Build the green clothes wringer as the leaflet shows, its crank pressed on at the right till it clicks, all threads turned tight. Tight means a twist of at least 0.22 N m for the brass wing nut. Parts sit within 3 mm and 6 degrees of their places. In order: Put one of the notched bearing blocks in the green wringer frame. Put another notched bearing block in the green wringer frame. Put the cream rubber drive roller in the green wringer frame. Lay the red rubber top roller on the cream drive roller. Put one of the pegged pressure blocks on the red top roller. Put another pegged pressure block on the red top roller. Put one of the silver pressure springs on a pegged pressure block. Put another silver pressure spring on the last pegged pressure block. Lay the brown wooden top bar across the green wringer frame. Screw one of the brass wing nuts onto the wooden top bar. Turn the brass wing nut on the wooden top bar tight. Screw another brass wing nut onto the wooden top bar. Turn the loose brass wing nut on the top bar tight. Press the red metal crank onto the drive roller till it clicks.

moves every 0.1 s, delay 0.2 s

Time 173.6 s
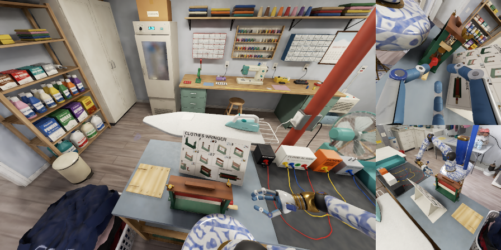C539 R581663308407533514517506598040t500472646i524514646m476514646e621583247

R489517502458511517500
R489517502457509516500
R489517502456508516500
R489517502457506516500
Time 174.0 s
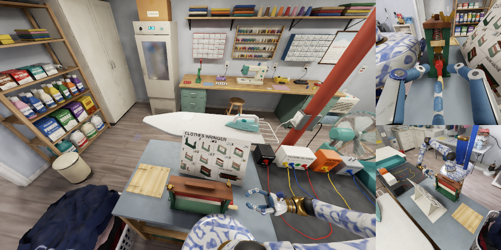C539 R577670309403518514522566572040t500472646i524514646m476514646e624590258

R489516502460504515500
R491515502464502514500e501521522
R493512501471501511500e501520516
R495508500480501507500
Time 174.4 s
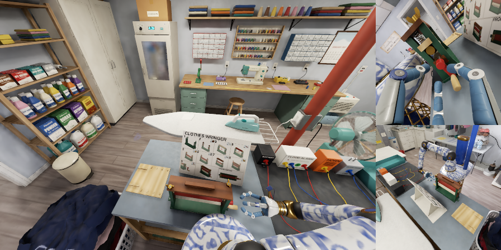C539 R573676310401505514508597522040t500472646i524514646m476514646e625599269

R497503500490500503500
R499501500496500501500
hold
R500500500
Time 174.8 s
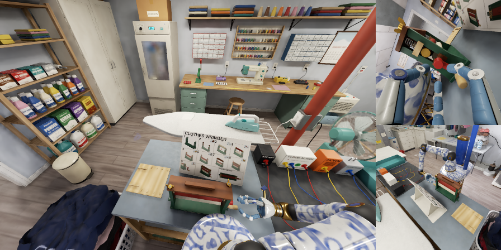C539 R571678310401500514501600503040t500472646i524514646m476514646e625602273

R498500500
R492500502501500500500
R485499503
R481499503
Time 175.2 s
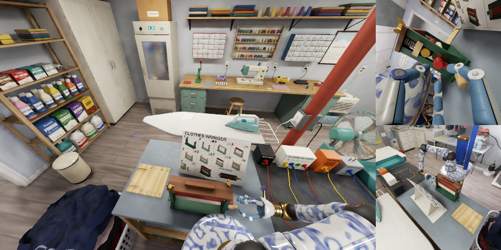C539 R569678310401500514501600503040t500472646i524514646m476514646e625602273

R480499503
R481499503
R483500503
R489500502
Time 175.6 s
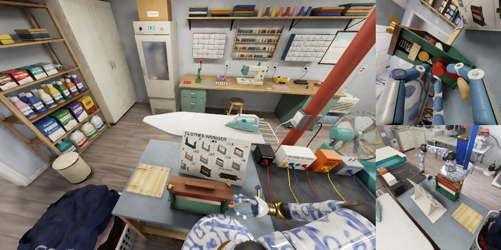C539 R562678311401500514501600503040t500472646i524514646m476514646e624602274

hold
hold
hold
Rt500504500i496498500m504498500
R500500500
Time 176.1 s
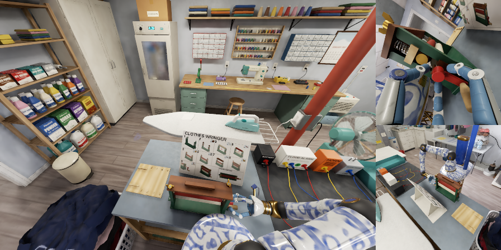C539 R559678312401500514501600503040t500472646i524514646m476514646e624601275

Rt500504500i496497500
Rt500504500i496497500m504498500
Rt500504500i496497500
Rt500504500i496498500m503498500
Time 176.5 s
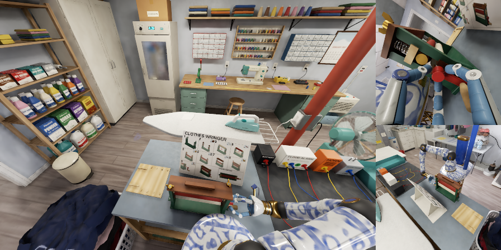C539 R559678312401500514501600503028t500478646i519511646m480511646e624602275

Rt500504500i496498500m504498500
Rt500499500i496498500
Rt500499500i501500500m504498500
Rt500504499i495497498m504498499
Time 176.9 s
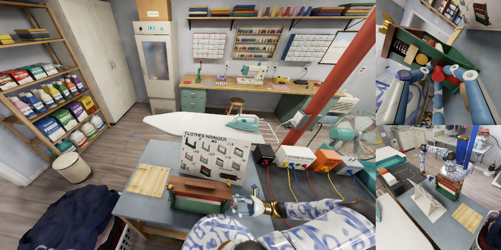C539 R559678312401500514501600503023t500479647i516509647m483510647e624601275

Rt500513495i485491492m513492493
Rt500517492i480488488m518490488
Rt500515493m518490489
Ri481490489
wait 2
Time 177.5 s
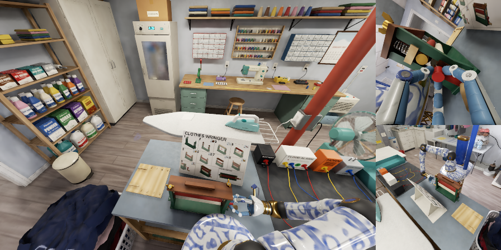C539 R559678312401500514501600504019t500482646i515509646m485508646e624602275

R503500500
R505500499
R505500499t500516493i480489488m519490489
Rt500518491i478488486m521489487
Rt500520489i475486483m523487484
Rt500520489i474486482m524486483
hold
R501500500
R499500500
hold
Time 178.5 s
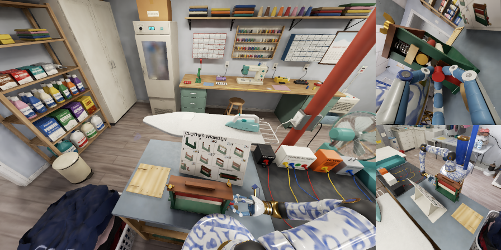C539 R560678312401500514501600504018t500482646i515509646m485508646e624601275

Rt500517491i477487485m522489486
Rt500514493i481490489m517491490
hold
Rt500511495i485492492m513493493
Rt500504499i495497498m505498498
Rt500499500i501500500m500501500
Ri501500500m499500500
Rt500499500i501501500m499501500
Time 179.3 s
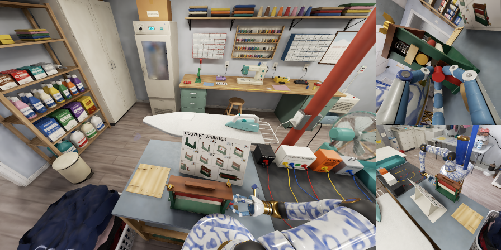C539 R559678312401500514501600504022t500480647i517509647m484509646e624601275

Rt500498500i501501500m498501500
Rt500494500i505503500m495503500
Rt500492500i507504500m493504500
Rt500494500
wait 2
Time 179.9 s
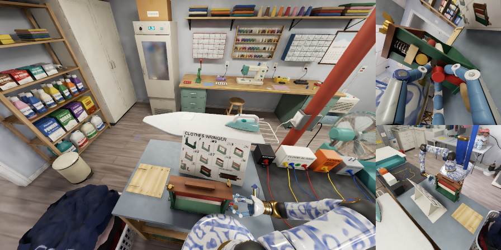C539 R559678312401500514501600503037t500472647i523513647m477513646e624601275

hold
R510500499
R521499497500500499500
R529494495499500497500
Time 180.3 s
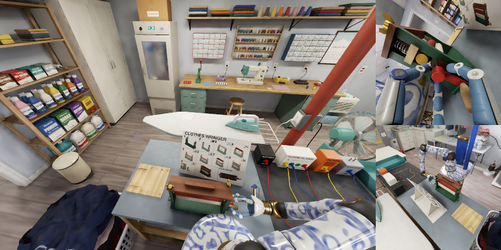C539 R561678312401500514501600503040t500472647i524514647m476514646e624601275

R532488495499500493500
R529479496498500488500
R525471496498500485500
R523467496497500482500
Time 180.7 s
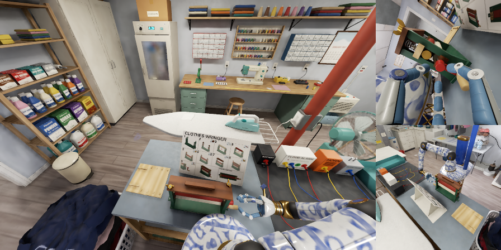C539 R573673310402511514511599502040t500472647i524514647m476514646e622592272

R522468496497500482500e475447489
R520471497498500484500e475455490
R518474497498500487500
R513481499498500490500
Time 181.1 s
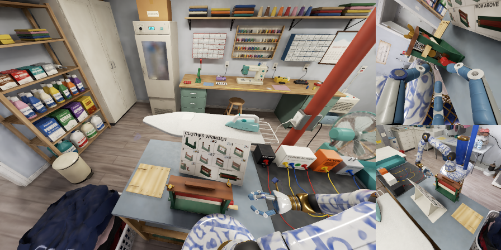C539 R583660308408538514538593498040t500472647i524514647m476514646e612569268

R509487499499500493500
R504494499
R502498500500500499500
hold
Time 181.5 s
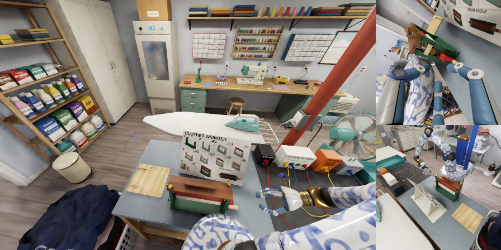C539 R587655308412546513546589497040t500472647i524514647m476514646e606561267

R500500500
hold
hold
hold
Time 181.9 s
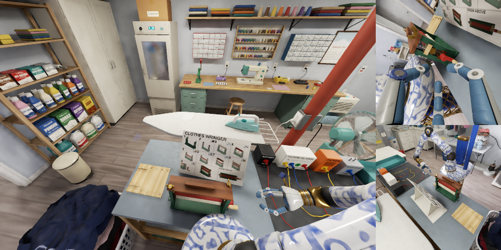C539 R587655308412546513546589497040t500472647i524514647m476514646e606561267

hold
hold
hold
hold
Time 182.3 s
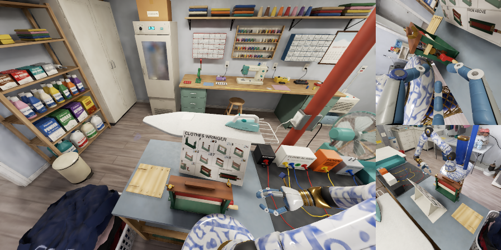C539 R587655308412546513546589497040t500472647i524514647m476514646e606561267

hold
hold
hold
hold
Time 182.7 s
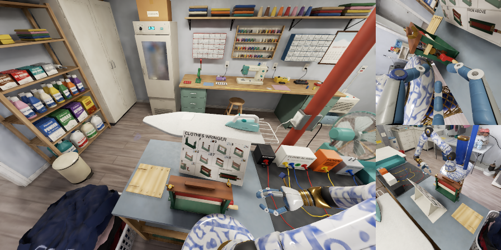C539 R587655308412546513546589497040t500472647i524514647m476514646e606561267

done
